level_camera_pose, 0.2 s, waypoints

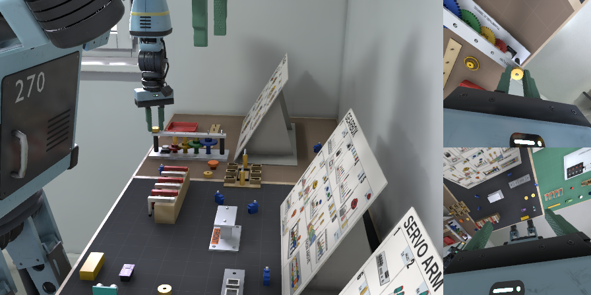R -17 121 856, 0 100 0, -24 0 -97, 110. L -203 506 1542, 0 100 1, -93 1 -36, 24. Base. Camera 600, 0 35 94, 100 0 0
R496530464500600500476500403110 L449626635500600501407501464024 B500500500

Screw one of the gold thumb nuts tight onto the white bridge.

L450626636500600502401500512013
